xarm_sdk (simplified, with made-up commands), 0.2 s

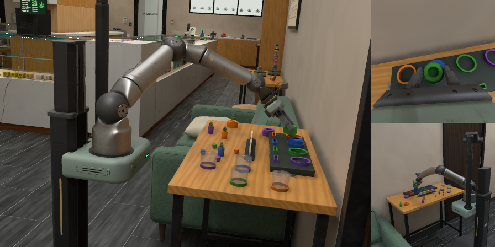R 686 317 102, 70 -6 -71, -8 -100 0, 54. Base. Camera 588 -1315 488, -20 95 -25, 97 22 6
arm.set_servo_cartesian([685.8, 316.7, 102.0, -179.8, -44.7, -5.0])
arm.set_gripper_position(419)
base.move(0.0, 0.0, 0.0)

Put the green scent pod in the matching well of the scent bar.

arm.set_servo_cartesian([698.5, 267.2, 104.3, -180.3, -45.1, -8.4])
arm.set_gripper_position(346)
